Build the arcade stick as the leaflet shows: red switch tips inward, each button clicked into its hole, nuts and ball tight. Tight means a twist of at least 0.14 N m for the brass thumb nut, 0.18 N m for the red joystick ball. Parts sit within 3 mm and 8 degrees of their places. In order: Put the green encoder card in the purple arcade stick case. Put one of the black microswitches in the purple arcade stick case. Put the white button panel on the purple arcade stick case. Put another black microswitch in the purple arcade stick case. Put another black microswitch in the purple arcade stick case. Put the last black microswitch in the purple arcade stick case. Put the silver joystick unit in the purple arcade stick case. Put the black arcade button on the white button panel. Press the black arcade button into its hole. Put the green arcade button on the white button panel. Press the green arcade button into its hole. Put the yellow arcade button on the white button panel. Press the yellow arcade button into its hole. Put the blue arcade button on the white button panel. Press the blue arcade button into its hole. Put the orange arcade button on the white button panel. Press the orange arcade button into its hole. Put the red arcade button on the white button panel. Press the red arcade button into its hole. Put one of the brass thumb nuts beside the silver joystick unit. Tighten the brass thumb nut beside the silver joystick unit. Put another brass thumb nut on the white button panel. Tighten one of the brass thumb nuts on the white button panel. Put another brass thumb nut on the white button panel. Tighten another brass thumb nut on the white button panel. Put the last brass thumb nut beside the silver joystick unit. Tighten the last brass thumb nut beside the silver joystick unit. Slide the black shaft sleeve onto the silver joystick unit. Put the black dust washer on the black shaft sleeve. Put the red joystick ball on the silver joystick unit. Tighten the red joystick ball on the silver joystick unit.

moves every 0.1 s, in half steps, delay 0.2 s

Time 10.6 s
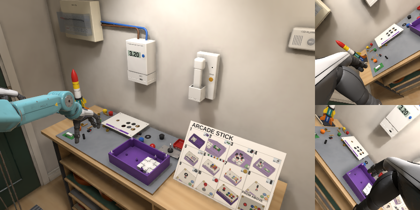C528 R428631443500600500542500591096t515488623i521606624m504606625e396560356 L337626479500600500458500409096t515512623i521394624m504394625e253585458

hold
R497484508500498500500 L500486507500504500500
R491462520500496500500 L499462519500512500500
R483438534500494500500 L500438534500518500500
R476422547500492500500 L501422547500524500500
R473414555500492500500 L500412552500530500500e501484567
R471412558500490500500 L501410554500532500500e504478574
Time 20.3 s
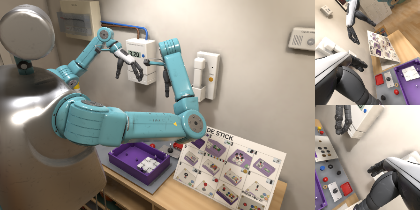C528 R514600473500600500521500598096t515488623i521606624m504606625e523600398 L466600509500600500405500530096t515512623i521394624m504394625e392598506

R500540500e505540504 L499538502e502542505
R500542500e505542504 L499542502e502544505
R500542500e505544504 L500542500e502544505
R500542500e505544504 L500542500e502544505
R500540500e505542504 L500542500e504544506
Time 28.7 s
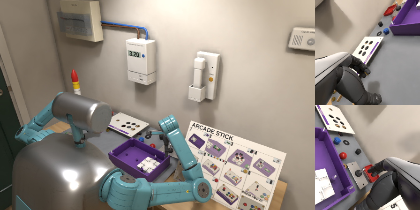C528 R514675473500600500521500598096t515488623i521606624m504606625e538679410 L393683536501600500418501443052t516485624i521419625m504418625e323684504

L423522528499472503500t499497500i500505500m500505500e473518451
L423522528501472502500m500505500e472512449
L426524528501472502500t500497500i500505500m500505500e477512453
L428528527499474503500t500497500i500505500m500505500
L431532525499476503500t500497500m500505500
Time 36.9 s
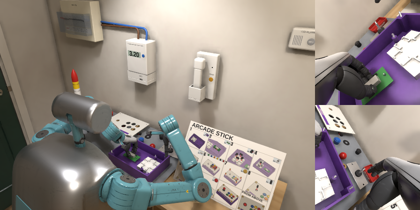C528 R514675473500600500521500598096t515488623i521606624m504606625e538679410 L465699490500600500437500422011t515467625i521441625m504440625e404646527

Lt501492498i500505499m500503499
Lt501500500i500500501m500501500
Lt500501500i500499500m500499500
Lt500502500i500499499m500498500
Lt500502500i500498499m500497500
Lt500503500i500497500m500497500
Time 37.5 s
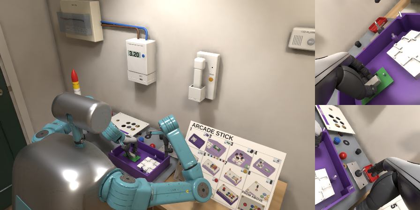C528 R514675473500600500521500598096t515488623i521606624m504606625e538679410 L465699490501600500437500422014t515468625i521439625m504439626e404646527

Lt500504500i500496500m500495500
Lt500505500i500498500m500495500
Lm500496500
Lt500504500i500499500m500497500
L500494500
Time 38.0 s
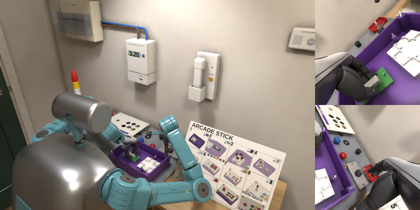C528 R514675473500600500521500598096t515488623i521606624m504606625e538679410 L465699490501600500437500422022t515472624i521436625m504434625e404646527

L500478500m500499501
L500474500501500502500t500499500m500501500
L500490500t500498500m500502500
L500504500
L500506500t500498500
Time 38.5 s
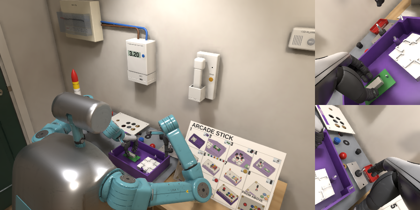C528 R514675473500600500521500598096t515488623i521606624m504606625e538679410 L465695490500600500437500422024t515474624i521435625m504433625e404644527

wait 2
Li500499500
Lt499504501i499493502m500504498
Lt499516502i498481503m501516486
Lt500529501i496470501m501523467
Lt500533499i495471498m502517457
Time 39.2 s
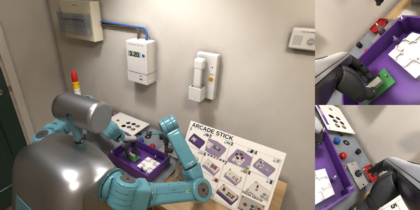C528 R514675473500600500521500598096t515488623i521606624m504606625e538679410 L465696490500600500437500422025t515474625i521431626m504437624e404644527

Lt501525497i496478496
Lt500514497
Lm500500495
Lm500499496
R501496502 L498496504t500497501i500502501
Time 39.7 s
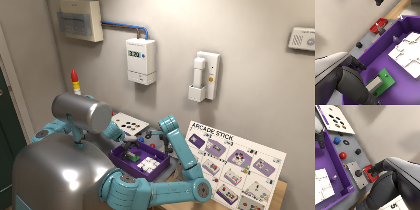C528 R514675473500600500521500598096t515488623i521606624m504606625e538679410 L465696490500600500437500422069t515511623i516396624m506458578e404644527

R511482514e510472501 L491480517t500495502i500505502m500499498
R520464530e519444500 L484462535500498500500t500499501i499503501
R527452540e518428503 L473448556500496500500t500497500
R530446542e511428507 L462446569500496500500t500495501i500502500m500500499
R527452537e507438508 L454462579500494500500t500498501i500499500m500500499
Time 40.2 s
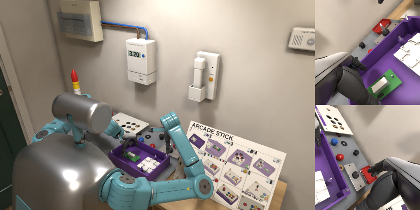C528 R517670477500600500521500598096t515488623i521606624m504606625e541669411 L463690495500600500438500422065t515509624i515401626m506456575e395641530

R522462529e505452504 L449486582500494500500t500496500i500503499m499500500
R513480518e503474501 L446502581500494500500i500503500m500500501
L444508578500494500500t500496499i500504500
R500500500500498500500 L442512575500494500500i500504500
L440512571500494500500t500495500i500504500e408514488
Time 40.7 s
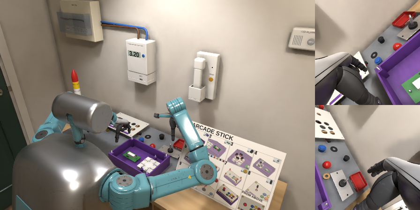C528 R522660485500600500521500598096t515488623i521606624m504606625e542659412 L448685518500600500442500418057t515502624i515405626m506456575e369643532

L438512568501494502500t500494500i500504500
L436510564501494502500t500494500i500504500
L433510564500494500500t500495500i500504500
L431510560500494500500t500495500i500504500
L429512557500494500500t500495500i500504500
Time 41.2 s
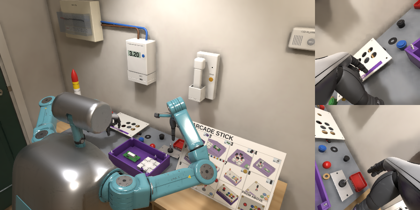C528 R523660485500600499520501598096t515488623i521606624m504606625e542659412 L433688534500600499446499416047t515496624i515411626m506456575e346648527

L427512553502494499500t500495500i500504500
L423510551500494500500t500496500i500504500
L421510548501494502500t500496500i500504500
L419512544501494502500t500496500i500504500
L417516541500494500500t500494500i500504500
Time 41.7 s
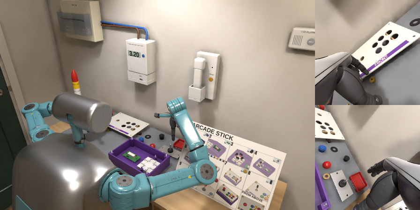C528 R522660485500600499520500598096t515488623i521606624m504606625e542659412 L413690549500600499451499413037t515489624i515417626m506456575e327652516

L420518537500494500500t500497500i500505500
L425522531500494500500t500497500i500505500
L445528521t500497500i500505500
L468530512500498500500t500496500i500504500
R500500500 L487520506t500499500i500501500
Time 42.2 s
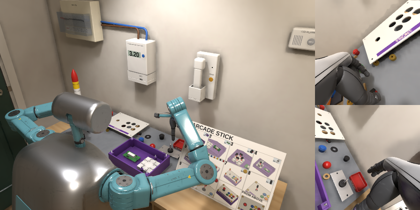C528 R522660485500600499520501598096t515488623i521606624m504606625e542659412 L392695558500600500456500410028t515484624i515424626m506456575e315654504

Lt500496499i500506499m500500499
Lt500499500i500501500
Lt500498500i500504500
L500502500i500498500
L500512500500498500500i500499500
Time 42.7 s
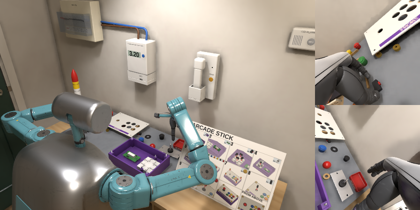C528 R522660485500600499520501598096t515488623i521606624m504606625e542659412 L389699559500600500456500410022t515480624i515428626m506456574e314654503

L503522501m500500501
L503524501
L500520500
L500512500
hold
